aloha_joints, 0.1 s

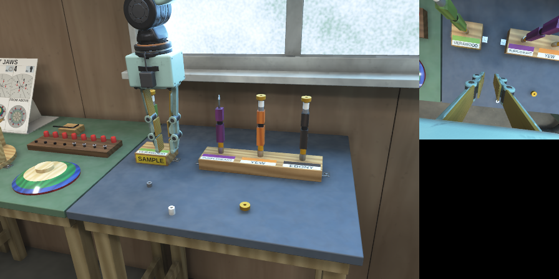R joints 5 51 81 -1 50 86, 933 -79 124, -2 -1 -100, -100 2 2, 30. Torso joints 156. Base. Camera 562 721 515, 27 -87 -41, -96 -28 -5
[0.085, 0.886, 1.408, -0.009, 0.869, 1.508, 0.17, 0.156, 0.000, 0.000, 0.000]

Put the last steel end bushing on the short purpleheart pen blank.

[0.065, 0.933, 1.345, -0.001, 0.863, 1.521, 0.17, 0.156, 0.000, 0.000, 0.000]
